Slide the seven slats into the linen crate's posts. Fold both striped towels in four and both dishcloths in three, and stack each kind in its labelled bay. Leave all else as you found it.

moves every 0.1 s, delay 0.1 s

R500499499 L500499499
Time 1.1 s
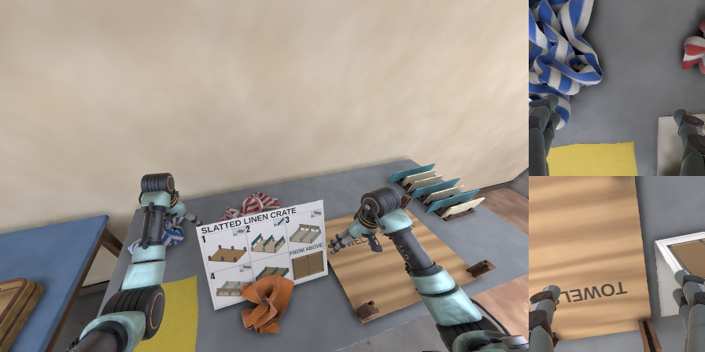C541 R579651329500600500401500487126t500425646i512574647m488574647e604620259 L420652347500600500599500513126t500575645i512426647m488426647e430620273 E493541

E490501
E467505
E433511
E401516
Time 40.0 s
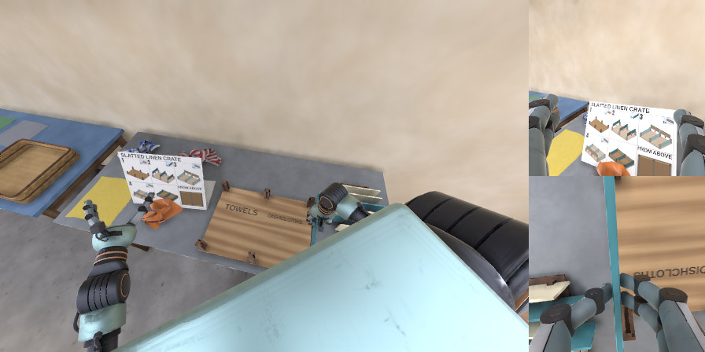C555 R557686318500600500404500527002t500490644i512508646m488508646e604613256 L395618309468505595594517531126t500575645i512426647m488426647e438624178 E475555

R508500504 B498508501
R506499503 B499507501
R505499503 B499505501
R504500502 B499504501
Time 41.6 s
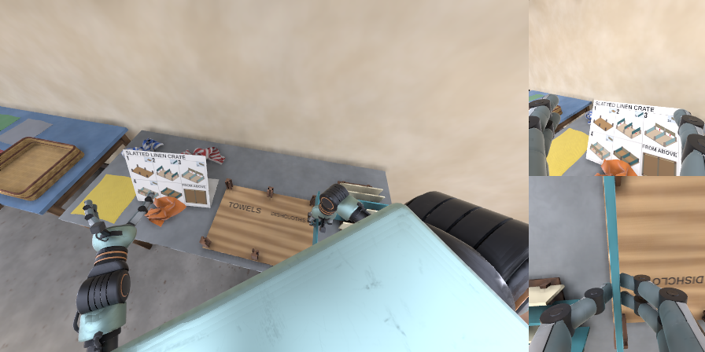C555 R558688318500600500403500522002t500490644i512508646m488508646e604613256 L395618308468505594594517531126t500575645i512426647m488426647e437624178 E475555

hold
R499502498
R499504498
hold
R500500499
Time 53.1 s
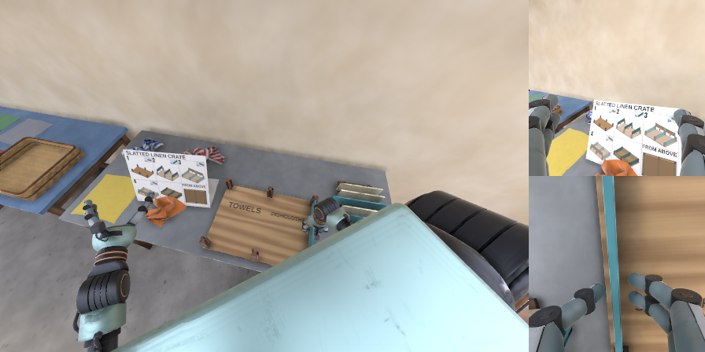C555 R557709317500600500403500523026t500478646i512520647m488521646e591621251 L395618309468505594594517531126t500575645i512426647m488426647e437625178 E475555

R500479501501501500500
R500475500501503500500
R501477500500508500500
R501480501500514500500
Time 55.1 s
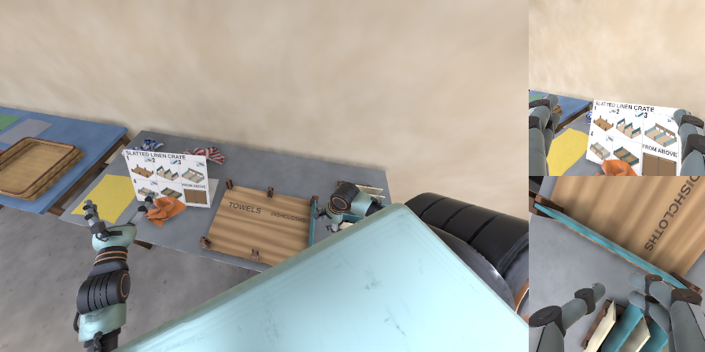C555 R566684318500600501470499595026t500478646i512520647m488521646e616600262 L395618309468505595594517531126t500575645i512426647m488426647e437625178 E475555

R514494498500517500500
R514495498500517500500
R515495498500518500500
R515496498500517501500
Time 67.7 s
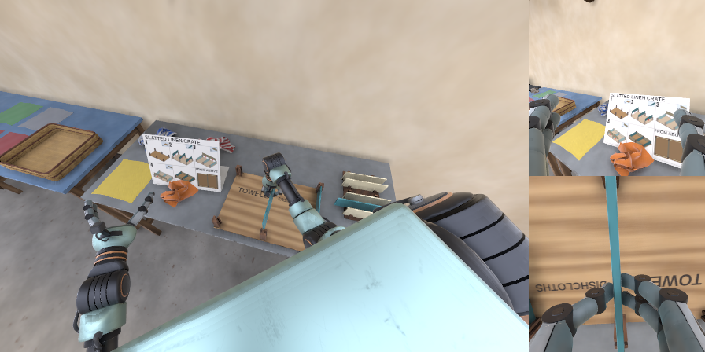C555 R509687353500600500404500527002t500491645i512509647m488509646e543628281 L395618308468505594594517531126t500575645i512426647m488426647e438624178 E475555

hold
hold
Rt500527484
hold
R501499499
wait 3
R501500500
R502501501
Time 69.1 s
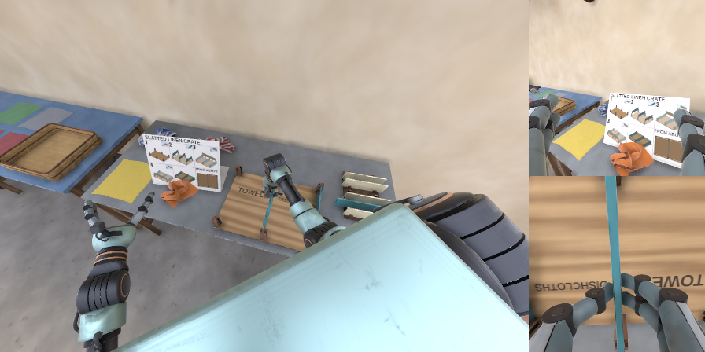C555 R510688353500600500403500526002t500491645i512509647m488509646e543628281 L395618308468505594594517531126t500575645i512426647m488426647e437624178 E475555

R500503499
R500503500
R500503500
R501502499
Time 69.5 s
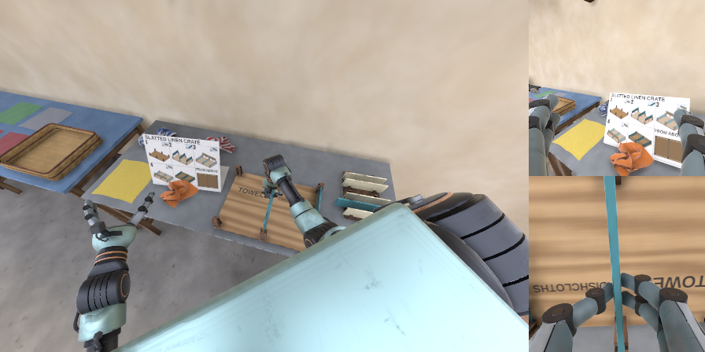C555 R510690354500600500403500526002t500491645i512509646m488509646e543628281 L395618308468505594594517531126t500575645i512426647m488426647e438624178 E475555

R501501499
hold
hold
R500499499500501500500
R499498500
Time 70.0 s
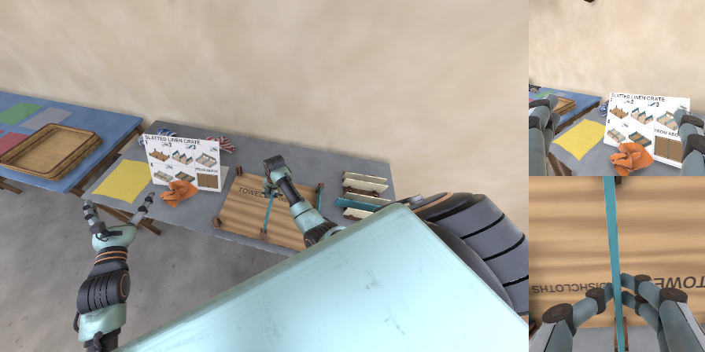C555 R510690353500600500403500526002t500491645i512509646m488509646e543628281 L395618308468505594594517531126t500575645i512426647m488426647e438624178 E475555

hold
R500498500501501500500
hold
hold
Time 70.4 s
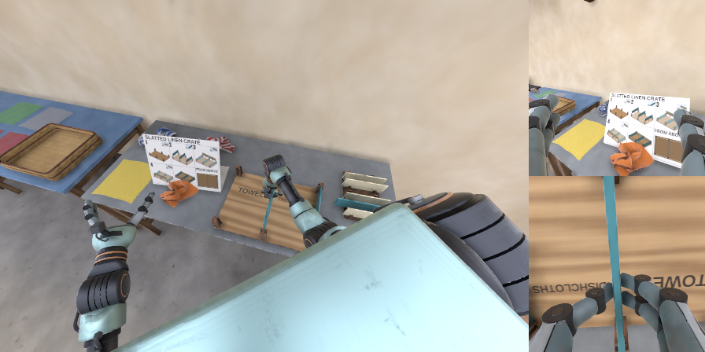C555 R510690354500600500404500527002t500491645i512509646m488509646e543628282 L395618308468505594594517531126t500575645i512426647m488426647e438624178 E475555

R500501499
hold
R500502499
R501502499
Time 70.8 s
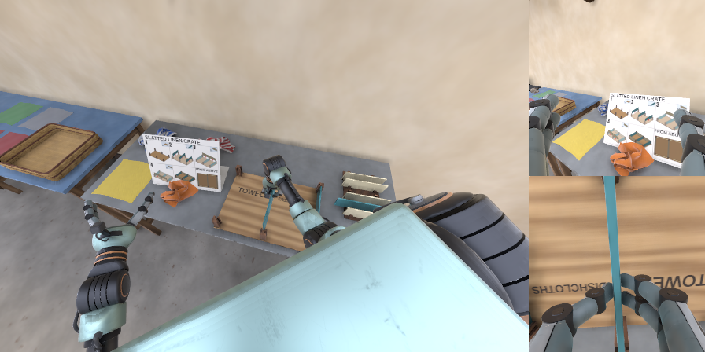C555 R509690354500600501404500527002t500491645i512509646m488509646e543628281 L395618308468505594594517531126t500575645i512426647m488426647e438624178 E475555

R501502499
hold
R501501500
hold
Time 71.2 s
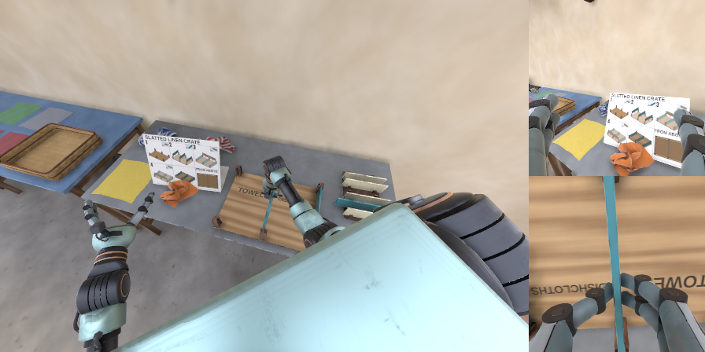C555 R509691354500600501404500527002t500491645i512509646m488509646e543629281 L395618308468505594594517531126t500575645i512426647m488426647e438625178 E475555

hold
hold
R501499500499499500500
hold
R500501500
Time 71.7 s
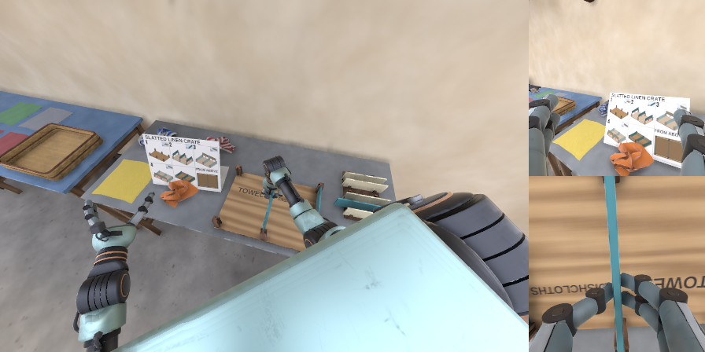C555 R510692354500600500404500527002t500491645i512509646m488509646e543628282 L395618309468505594594517531126t500575645i512426647m488426647e438624178 E475555

R500503499
R501504500
R501504500
R501505500
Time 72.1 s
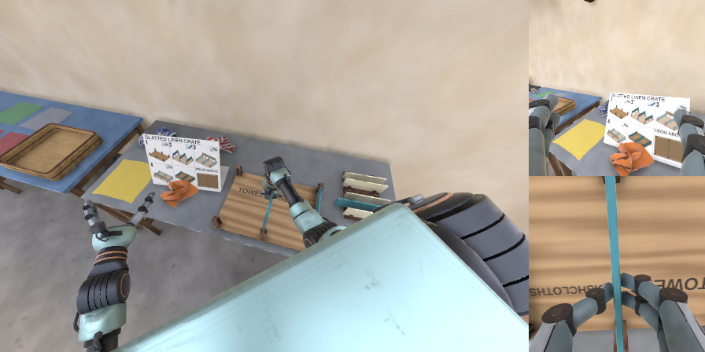C555 R509693353500600500404500526002t500491645i512509647m488509646e543628282 L395618309468505594594517531126t500575645i512426647m488426647e438625178 E475555

R501506501
hold
hold
R502500502
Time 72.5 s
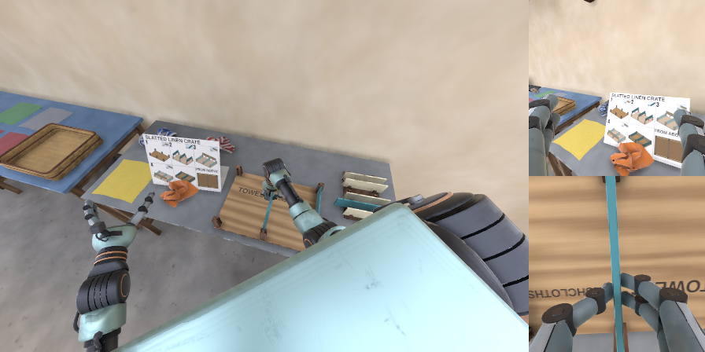C555 R509694353500600500404500526002t500491645i512509647m488509646e543628282 L395618309468505594594517531126t500575645i512426647m488426647e438625178 E475555

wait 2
R501500500i500475486
R501499499
R501498500498500500500
R501497500497500501500
R501496500497500501500
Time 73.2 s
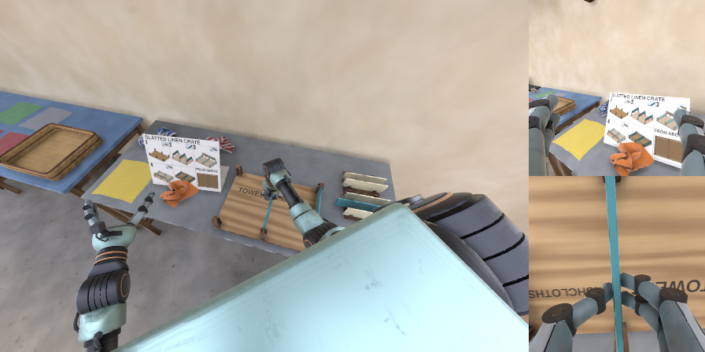C555 R509694353500600500404500526002t500491645i512509647m488509646e543628281 L395618308468505594594517531126t500575645i512426647m488426647e438624178 E475555

R501496501497500501500
R501497501497500500500
R501497501497500500500
R501496500497500501500
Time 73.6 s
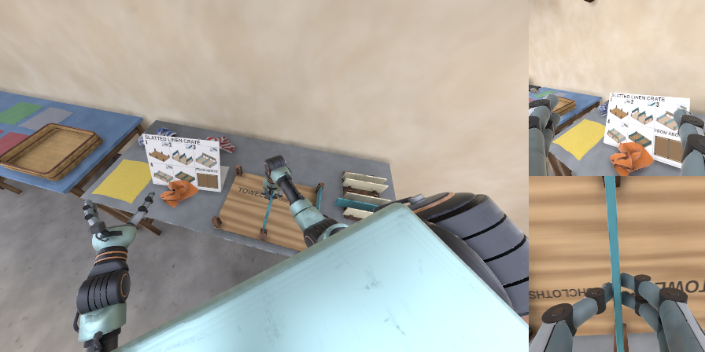C555 R509693353499600496404500526002t500491645i512509647m488509646e543628284 L395618308468505594594517531126t500575645i512426647m488426647e438624178 E475555

R501496500497500501500
R501497500
hold
hold
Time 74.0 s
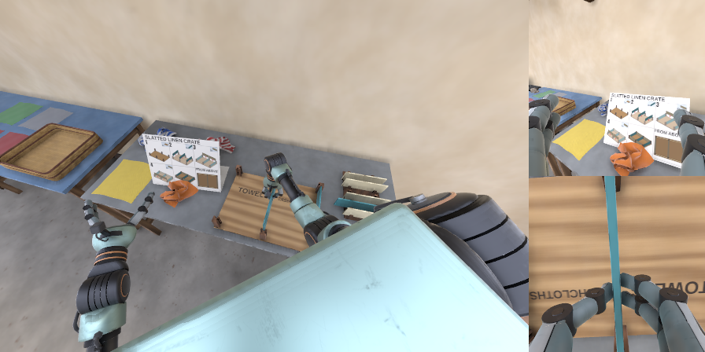C555 R510692354498600492403500526002t500491645i512509647m488509646e544627286 L395618308468505594594517531126t500575645i512426647m488426647e438624178 E475555

R500499499
hold
hold
hold
R500499500
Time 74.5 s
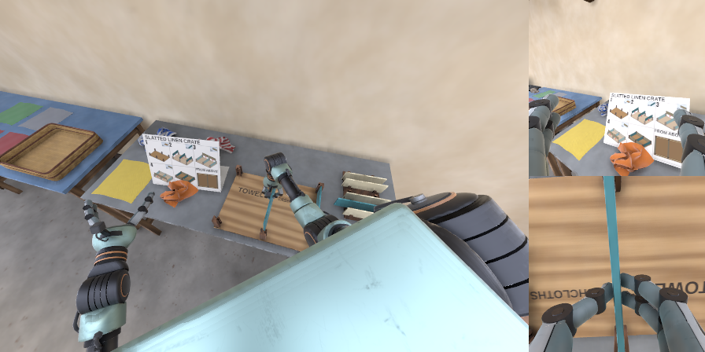C555 R510692354498600492403500526002t500491645i512509646m488509646e544627286 L395618308468505594594517531126t500575645i512426647m488426647e438624178 E475555

R500500500501500500500
R501501499502500500500
R501502498502500499500
R500502499502500499500
R500503498502500500500
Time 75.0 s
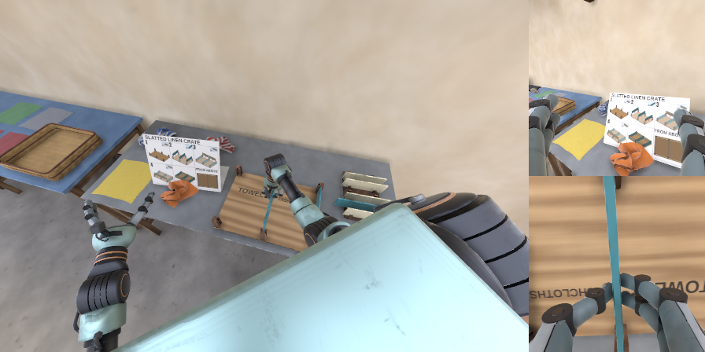C555 R510692354499600494403500526002t500491645i512509646m488509646e544627285 L395618308468505594594517531126t500575645i512426647m488426647e437624178 E475555

R500503498502500500500
hold
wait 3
R501500499
hold
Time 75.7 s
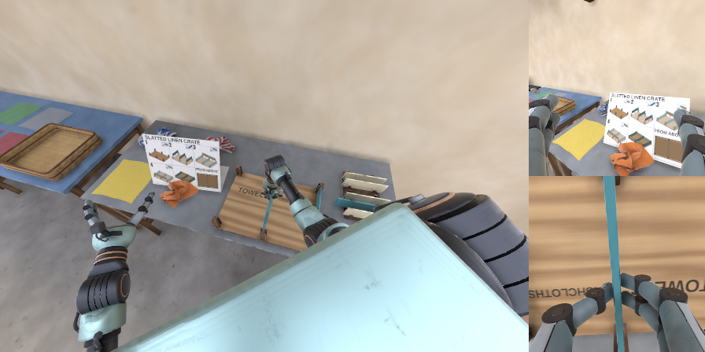C555 R509693354499600496404500526002t500491645i512509646m488509646e543628284 L395618308468505594594517531126t500575645i512426647m488426647e438624178 E475555

R501500500
hold
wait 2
R501499500
R501498500
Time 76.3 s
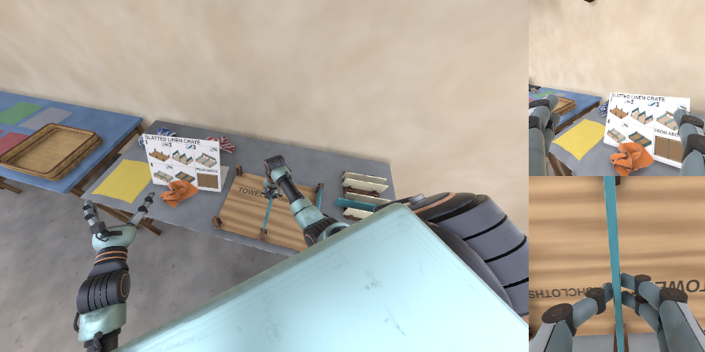C555 R510693354499600496404500526002t500491645i512509646m488509646e543628284 L395618308468505594594517531126t500575645i512426647m488426647e438624178 E475555

R501498501
R501498501
hold
hold
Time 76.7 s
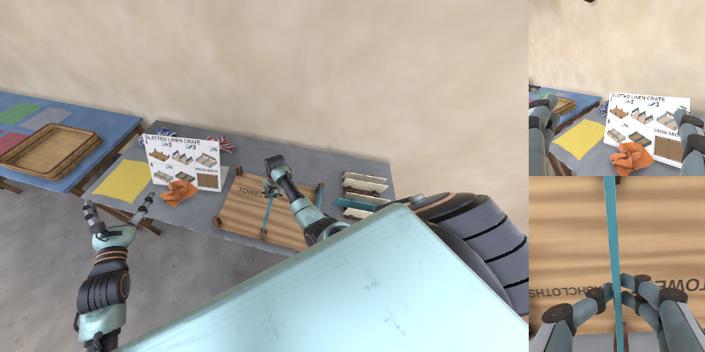C555 R510693354499600496404500526002t500491645i512509646m488509646e544628285 L395618308468505594594517531126t500575645i512426647m488426647e438624178 E475555

R500499499501500499500
hold
hold
hold
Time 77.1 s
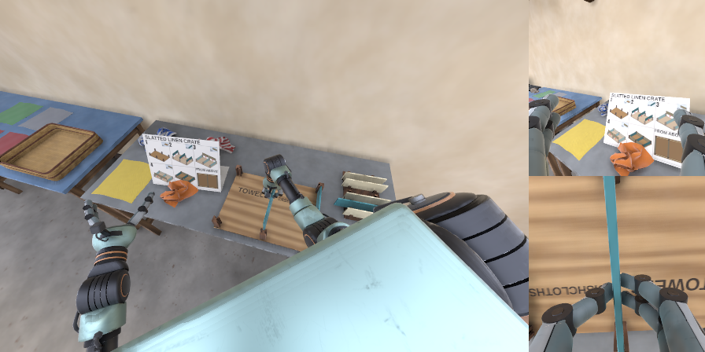C555 R510693354499600497404500526002t500491645i512509646m488509646e543628284 L395618308468505594594517531126t500575645i512426647m488426647e438624178 E475555

hold
R501500498501499500500
R500500498502499500500
R500501498
R500502498502500499500
hold
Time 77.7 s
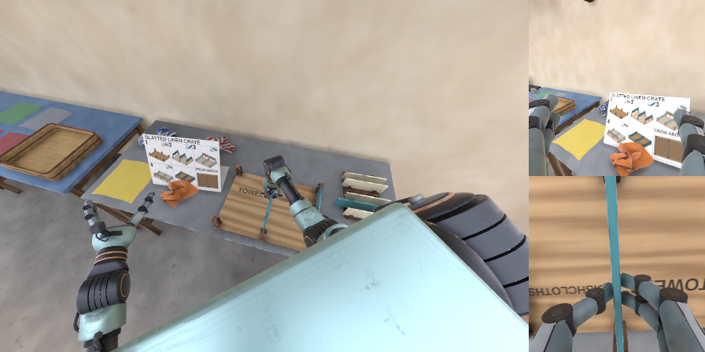C555 R510693354499600498403500526002t500491645i512509646m488509646e543628283 L395618308468505594594517531126t500575645i512426647m488426647e438624178 E475555

R501500499
hold
hold
R501501499
R501504499
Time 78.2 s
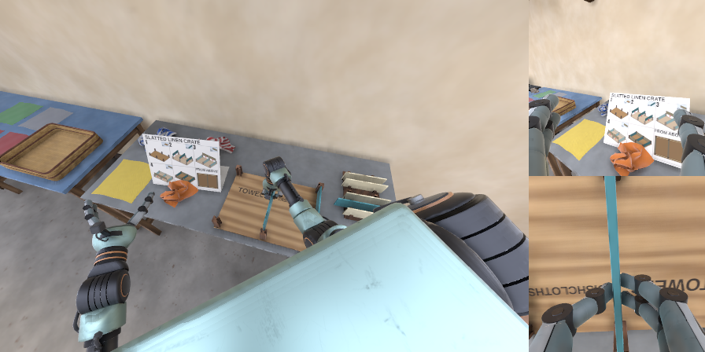C555 R510694354500600500403500526002t500491645i512509646m488509646e543628282 L395618308468505594594517531126t500575645i512426647m488426647e438624178 E475555

R501506499
R501507499
R501507499
R500507499
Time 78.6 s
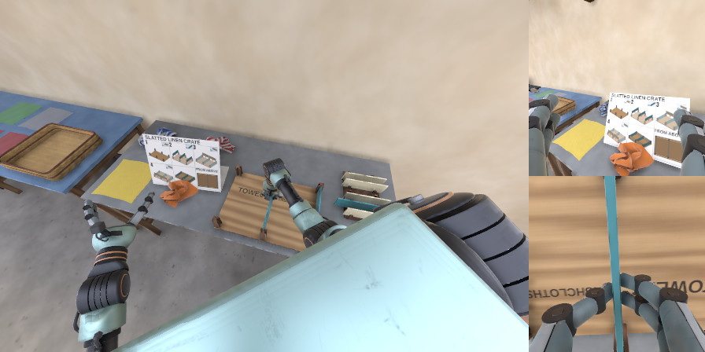C555 R510696354500600500403500526002t500490645i512509646m488509646e543628282 L395618308468505594594517531126t500575645i512426647m488426647e438624178 E475555

R500507499
R501507499
R501507499
R501505500
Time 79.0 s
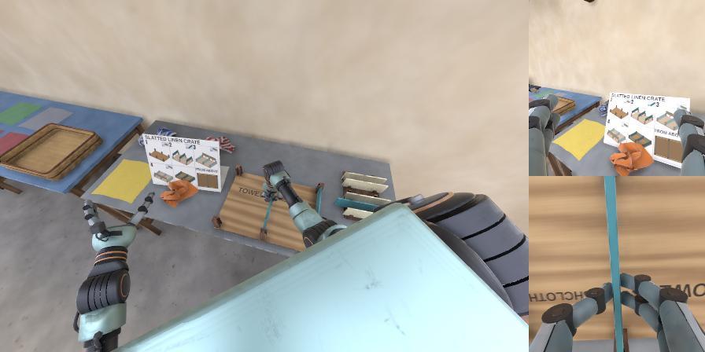C555 R510700353500600499403500526002t500490645i512509646m488509646e543628283 L395618308468505594594517531126t500575645i512426647m488426647e438624178 E475555

R500503500
Rt500526485
hold
R501499499
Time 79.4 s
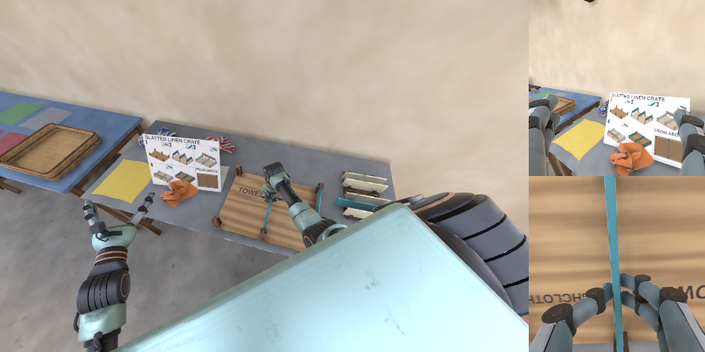C555 R510701354500600499403500526002t500490645i512509646m488509646e543628283 L395618308468505594594517531126t500575645i512426647m488426647e438624178 E475555

R501500499
R501502499
R501505499
R501507499
R501507499
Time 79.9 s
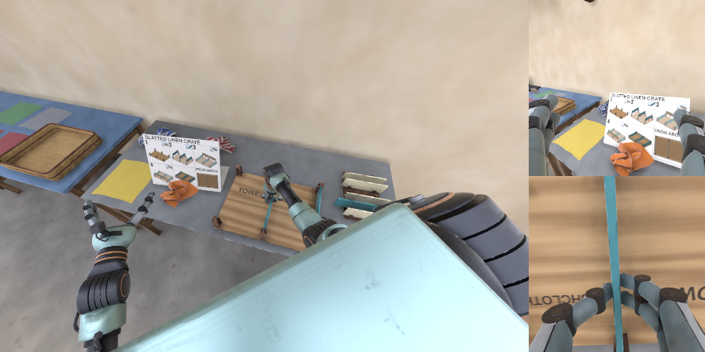C555 R510703354500600500403500526002t500490645i512509646m488509646e543628283 L395618308468505594594517531126t500575645i512426647m488426647e438624178 E475555

R500507500
R500507499
R500507499
R501506499
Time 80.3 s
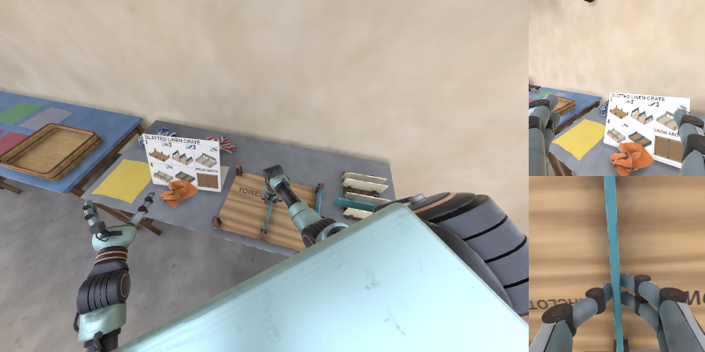C555 R510706353500600499403500526002t500490645i512509646m488509646e542628284 L395618308468505594594517531126t500575645i512426647m488426647e438624178 E475555

R501504500
R501504500
R500504499
R501504499
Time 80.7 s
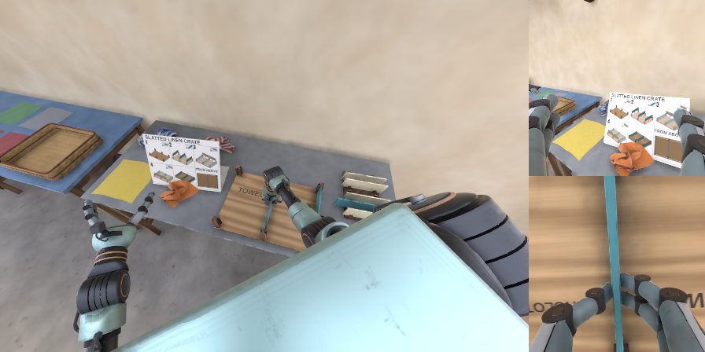C555 R510708354500600500403500526002t500490645i512509646m488509646e542627285 L395618309468505594594517531126t500575645i512426647m488426647e438625178 E475555

R501506499
R501507499
hold
hold
